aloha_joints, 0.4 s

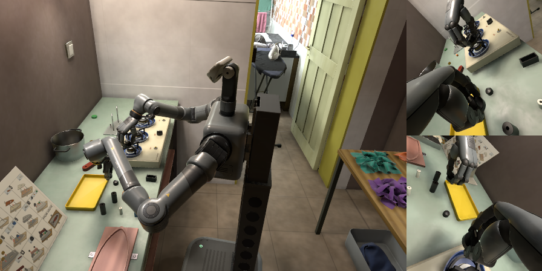R joints 38 45 -31 124 58 -79 13, 534 -59 968, 3 2 -100, 64 77 3, 24, tips 16 25 123, 25 66 125, 6 64 124, -14 43 56. L joints 34 61 -24 117 89 -74 -21, 534 164 944, 0 -1 -100, -35 94 -1, 24, tips 17 -26 123, 25 -67 125, 6 -66 124, -14 -42 56. Torso joints 603. Base. Camera -32 1130 1762, 14 -86 -50, -98 -18 4
[0.590, 1.060, -0.413, 2.035, 1.545, -1.294, -0.370, 0.25, 0.017, -0.026, 0.123, 0.025, -0.067, 0.125, 0.006, -0.066, 0.124, -0.014, -0.042, 0.056, 0.670, 0.779, -0.540, 2.159, 1.019, -1.385, 0.231, 0.25, 0.016, 0.025, 0.123, 0.025, 0.066, 0.125, 0.006, 0.064, 0.124, -0.014, 0.043, 0.056, 0.603, 0.000, 0.000, 0.000]

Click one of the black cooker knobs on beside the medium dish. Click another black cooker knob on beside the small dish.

[0.648, 0.966, -0.601, 2.250, 1.132, -1.258, 0.247, 0.09, 0.022, -0.062, 0.108, 0.023, -0.046, 0.118, 0.006, -0.049, 0.116, -0.013, -0.042, 0.056, 0.456, 0.960, -0.311, 2.273, 1.028, -1.399, 0.329, 0.09, 0.020, 0.057, 0.112, 0.023, 0.047, 0.119, 0.006, 0.051, 0.118, -0.014, 0.043, 0.056, 0.603, 0.000, 0.000, 0.000]
